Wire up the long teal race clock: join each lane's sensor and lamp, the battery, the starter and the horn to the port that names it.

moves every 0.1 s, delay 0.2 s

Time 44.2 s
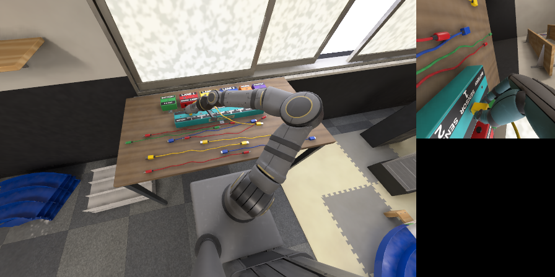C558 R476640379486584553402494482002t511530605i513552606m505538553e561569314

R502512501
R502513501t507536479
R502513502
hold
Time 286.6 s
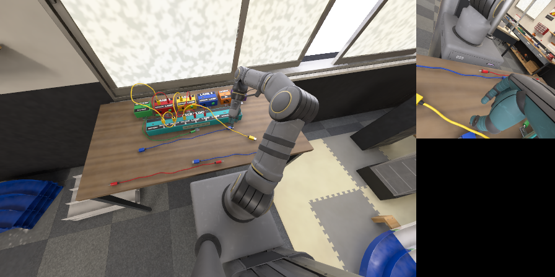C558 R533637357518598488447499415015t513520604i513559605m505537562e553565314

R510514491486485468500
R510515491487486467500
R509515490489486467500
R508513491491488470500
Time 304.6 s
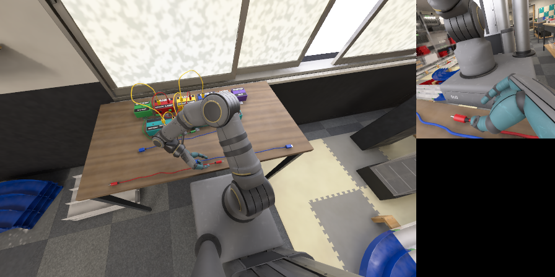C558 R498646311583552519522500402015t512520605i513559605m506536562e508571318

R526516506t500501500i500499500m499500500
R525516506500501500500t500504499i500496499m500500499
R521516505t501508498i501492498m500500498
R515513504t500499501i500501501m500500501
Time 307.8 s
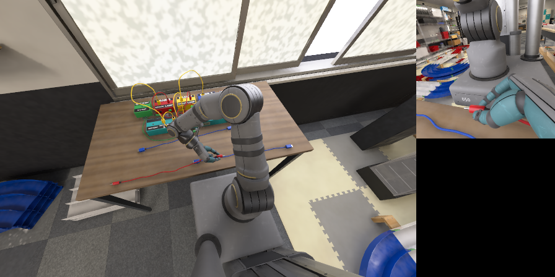C558 R510641316577563511514500401002t513529605i513550606m506537554e521561314

R504491526501517531500
R504492526502518530500
R504492526504518530500
R505493526506519529500
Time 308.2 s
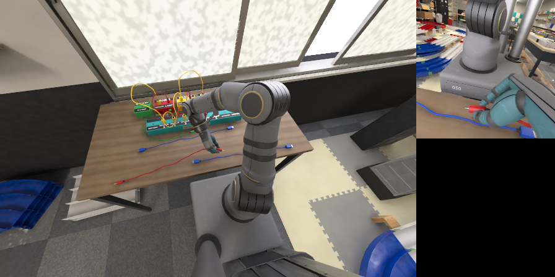C558 R510639324551586497494500400003t513529605i513550606m506537555e531555308

R504493526508520528500
R504493527509521527500
R504493528510522526500
R504493529511522525500
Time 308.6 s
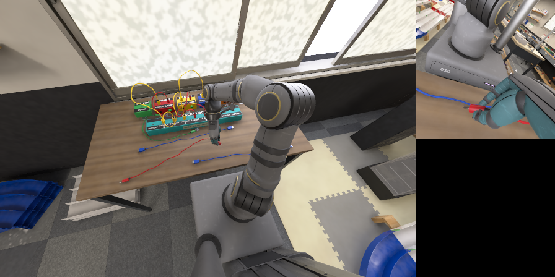C558 R510637333517598495472500404003t513529604i513550606m506537555e539552302

R503493531512524522500
R502493532513525520500t500507498m500500501
R502492535513527517500
R502492536513528515500t501508498i502492498
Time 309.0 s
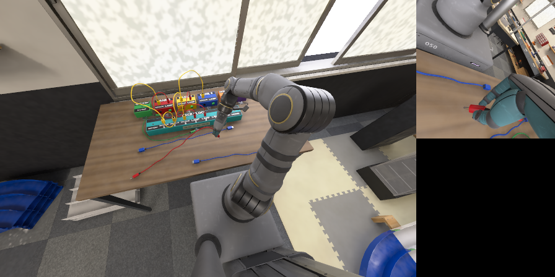C558 R510635343488599507448499415003t513529604i513550606m506537555e544551297

R501491538512530512500t501509497i501491497m500500499
R500492539511531509500t501510497i501489496m500500498
R499492540509531506500t502511497i502488496
R498494540507530504500t501512496i502487495m500500498
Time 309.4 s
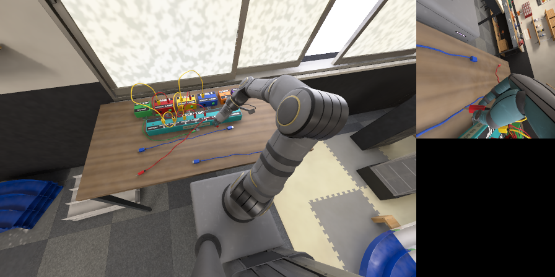C558 R510632355476593527423499436002t513529604i513550606m506537556e546550294

R498498538505525503500
R497502535504520502500
R496508530503513501500i502488496
R495512525502508500500
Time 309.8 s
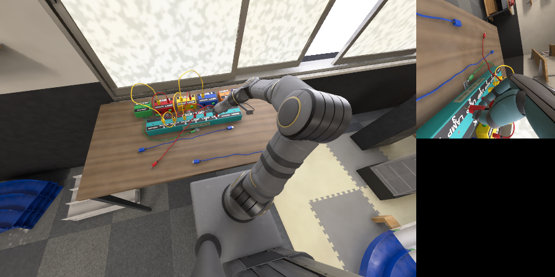C558 R510630369483589543406498466002t513529605i513549606m506538553e546549293

R495513519501504500500
R496511515
R497507509t502511497i502489496
Rt501507498i501493498
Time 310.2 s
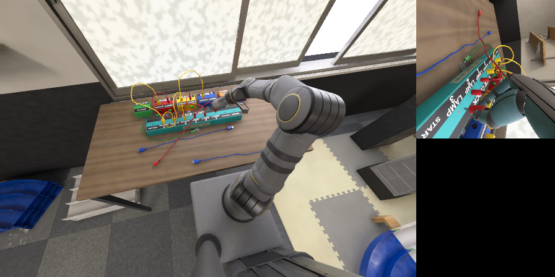C558 R509633379488587547402498478002t513530604i513550606m506537553e548552298

R500501501t501506498i501494498m500500501
Rm500500502
hold
R500500500500500501500
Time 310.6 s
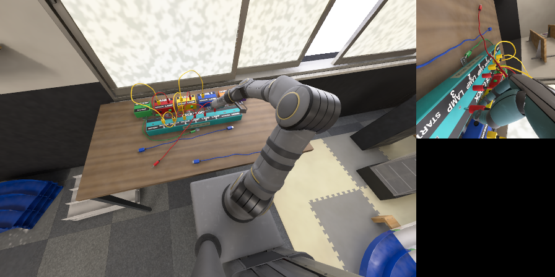C558 R509635381488587547402498478002t513529605i513550606m506537553e549554300

R501502500499500504500
R501504500498501506500
R502505500499501506500
R501504500
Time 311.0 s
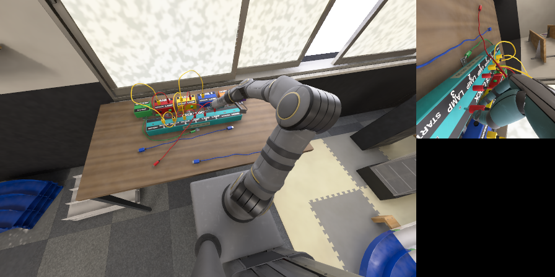C558 R509635381487587547402497478002t513529604i513550606m506537555e550554300

R500504500
R500504500
R500505500
R501505500
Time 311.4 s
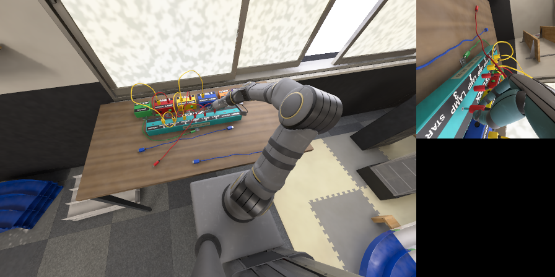C558 R509636381483587547403492479002t513529604i513550606m506537555e552555301

hold
hold
Rt502507498i501492497
Rt502508498i501490497
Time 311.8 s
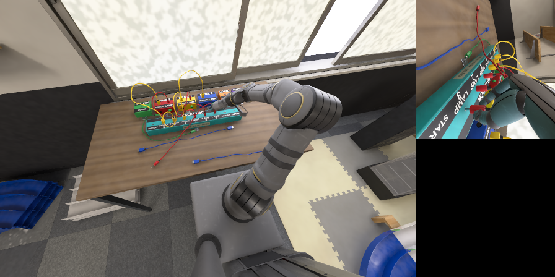C558 R509638381483587547403492479002t513529604i513550606m506537555e552556302

Rt503510498i502489497m500500499
R500502501t503512496i502488496
R500503501t503513496i502486495m500500498
R500505501
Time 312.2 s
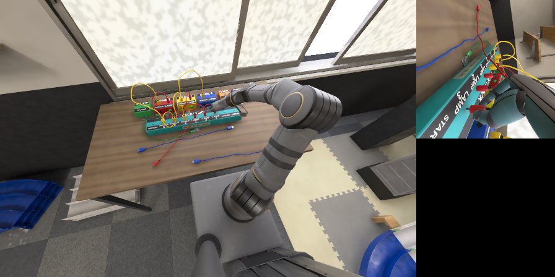C558 R509638381483587547403492479002t513530605i513550606m506537554e552556302

R500506500
R500506500499500500500i502487495
R500505501
hold
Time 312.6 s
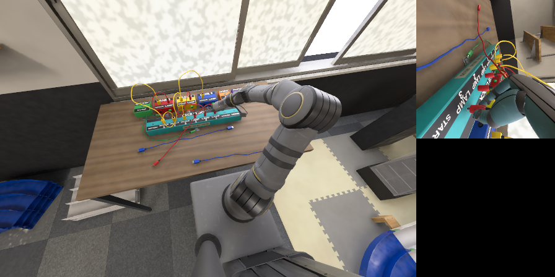C558 R509639381483587547403492479001t513530604i513550606m506537553e553556303

hold
hold
R501508501499501503500t504520492i504479491m500500501
R502512501498503507500t506530485i507470484
R503516501498504510500t506531483i507469482
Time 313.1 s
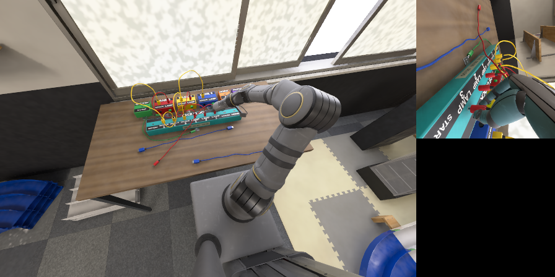C558 R509639381483587547403492479001t513530604i513550605m506537553e553556303

R503517501498504510500i507468482
R502515502498503507500t506530484m500500499
hold
hold
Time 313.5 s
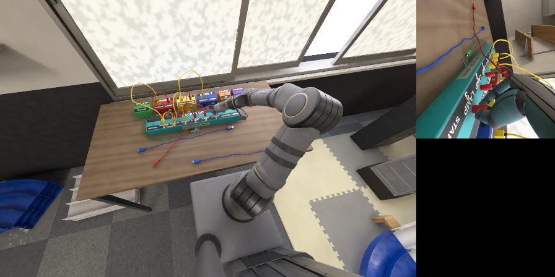C558 R510642381476585546403483483000t510532603i513550606m506537554e557559305

hold
hold
R500503502t504515494i503481493
R500499501t501500500i500499500
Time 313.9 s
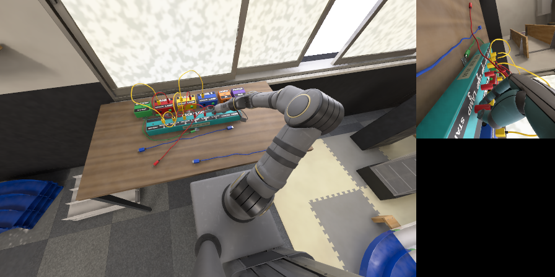C558 R510642381474585546403479485000t508534603i513551606m506537553e558560305

R500497501t500499500i500501500
R500496500t500498500i500501500
R502491496t500498500i500501500
R504484490t500498500i500502499
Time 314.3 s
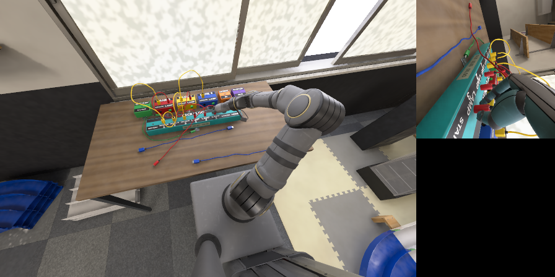C558 R510642380475585545403479485001t508532603i513554606m506537553e558560304

R505475482t502491501i500507499m500499504
R504468475498500499500t503491501i500506499
R498464470495499498500t504492501i500503500m499500505
R491463467491499497500m499500505
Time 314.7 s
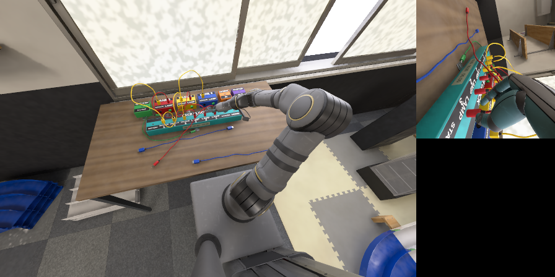C558 R511636376475585546403480485009t509526604i513558606m506537555e556556300

R479466466485499496500i500499500m500500505
R469470467479500495500m500500502
R459479468474500494500m500500502
R455487470471502493500i500499500
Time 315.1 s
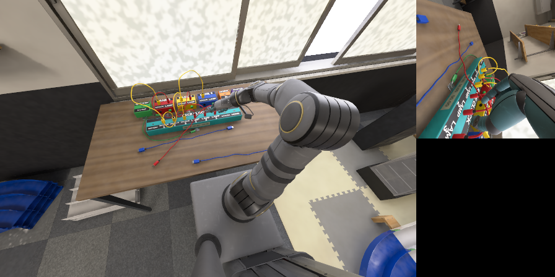C558 R508624365478591535403482487015t512521604i513560606m505536561e545548288

R452497471469503494500
R452505472468506494500
R452513473468508496500
R454517474468511497500
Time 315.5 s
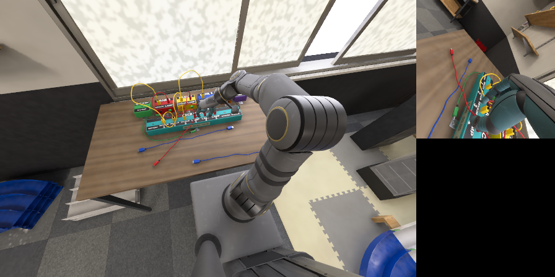C558 R493620354486599504401486494015t512520604i513559606m505536562e537546286

R456521474469513498500
R457524474470515499500
R459526475471518501500
R460526475472519503500
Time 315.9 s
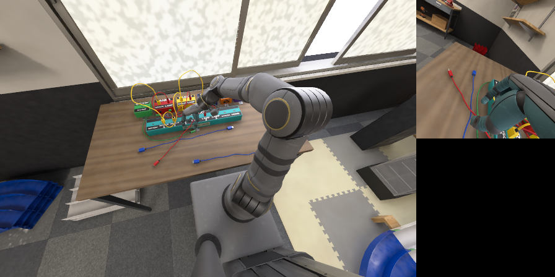C558 R477626343488594469401491512015t512520604i513559606m505536562e539549294

R462526475473521505500
R464527476474522507500
R465528477476523508500
R467528477477523509500t501500500e518531534
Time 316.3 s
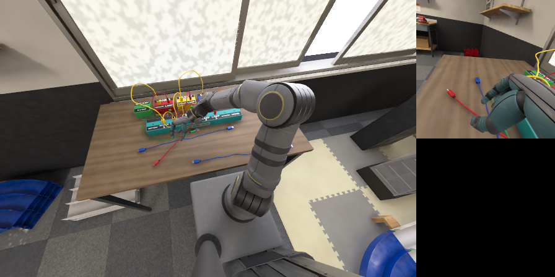C558 R463635334475579444407495535015t512520604i513559606m505536562e539553304

R471526479481521509500e522536535
R478522483484518508500
R487513490491512505500
R494506496
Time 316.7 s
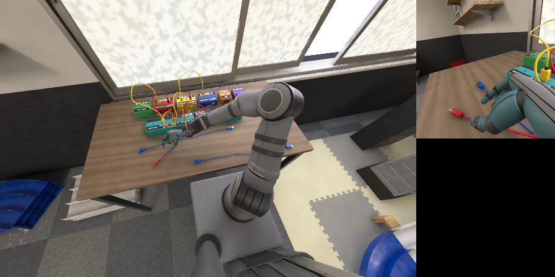C558 R450643326452559434419499558015t513520604i513559606m505536562e544562315

R498501499499502501500
R500500500
hold
R500500500t500502500i500496500
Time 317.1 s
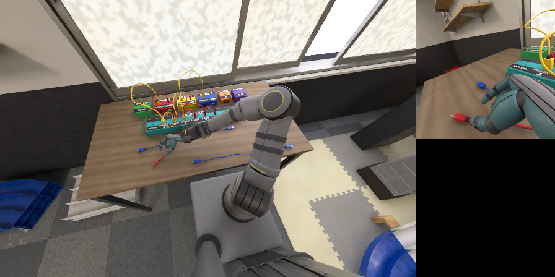C558 R448646324446553435423500564015t513520604i513559606m505536562e548569320

R496504495i500497499
R491508489t500507499i501492498m500500499
R485513483t500500501i500499500m500500501
R482515480t500503499i500496499m500501500
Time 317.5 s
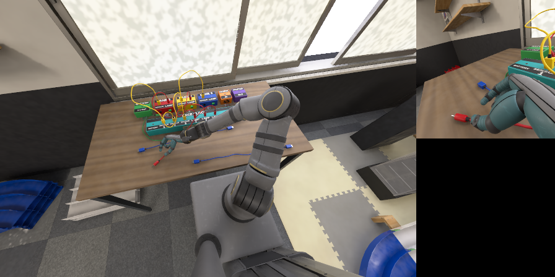C558 R447646323445553435423500564011t513522604i513556605m505536562e548570320

R483517481t500499501i500502501m500500501
R486516483t500504499i500497499
R491513488t500499500i500502500e508536513
R494510492t500499500i500501500e502523508
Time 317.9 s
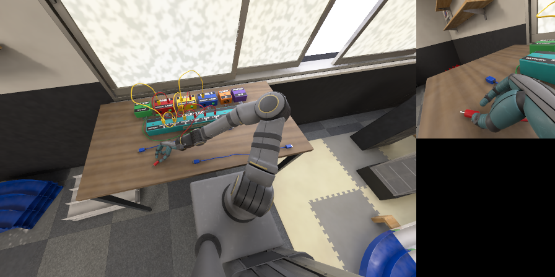C558 R441652317445553435423500564008t513524604i513553605m505536562e550580326

R497506496
hold
Rt499500500i500501500
Rt499506499i500496499m500500499
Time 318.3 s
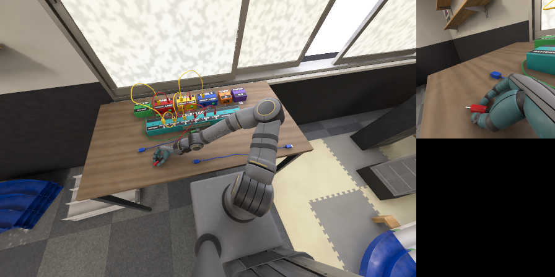C558 R439655314445553435423500564008t514524604i513554605m505536562e551589330

Rt500511497i501491498m500500497
R500499501t500513496i501489497
R501489501t499511497i501490497m500500497e495481494
R501477501m500500497e494467488
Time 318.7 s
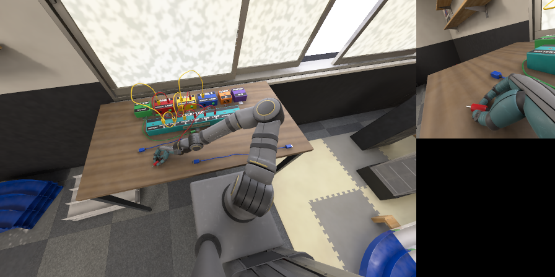C558 R439655314445553435423500564002t515529603i514551604m505536561e551590330

R501466500t500505499i501495499
R500465500t500502500i500498500m500500497
R500475500t500503499i500497499
Rt500504498i500495498m500500497
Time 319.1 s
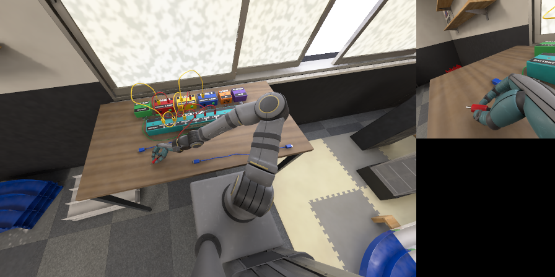C558 R439647314445553435424500564002t513530604i514551605m505536557e550581327

Rt500503499i500497499
Rt500504499i500496499m500501499
hold
hold
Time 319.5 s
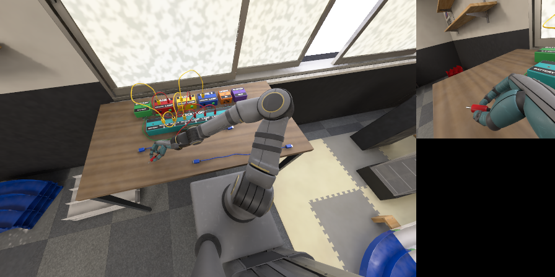C558 R439643314446553435423500564002t513529604i513551604m505536554e549574323

R512495508504497497500
R525491517510493493500
R541486527517488488500t501503499i501497499
R551484532521485486500t501504499i501496499m500500501
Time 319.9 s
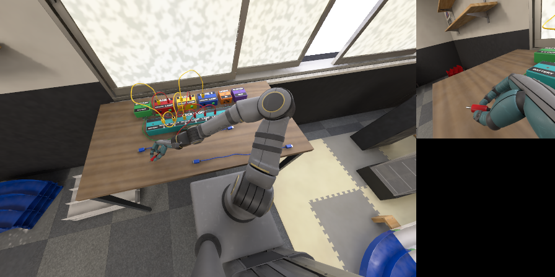C558 R441642315447555435423500563003t513529604i513551605m506537554e549573322

R558483536524483484500t501505499i501495499
R561483537525482485500t500506498i500494498m500500499
R561484538527482486500t500507498i501493498
R561484538527482487500t500508498i501492498
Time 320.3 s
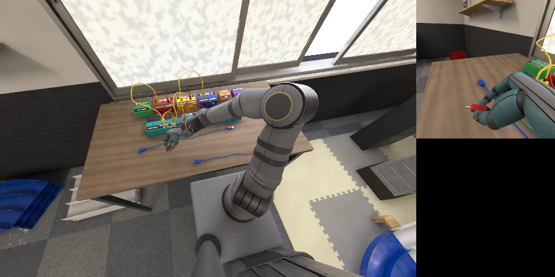C558 R458638326468577445413499549002t513529604i513551605m506537555e542554304

R562484538528482489500t501509497i502491497
R562484537529482490500m500501499
R562485537530482492500t501510497i501490497
R562485537530482494500
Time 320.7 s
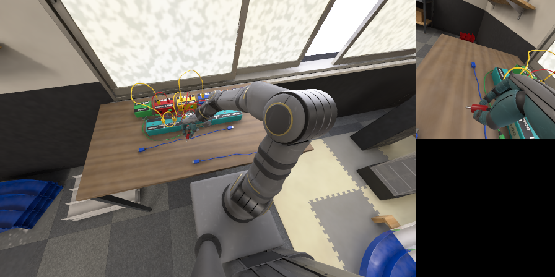C558 R479633339489594468405499530002t513530604i514550605m506537553e538547291

R563486537530481496500
R563486537530482497500
R563487537530482498500
R561488537530483500500
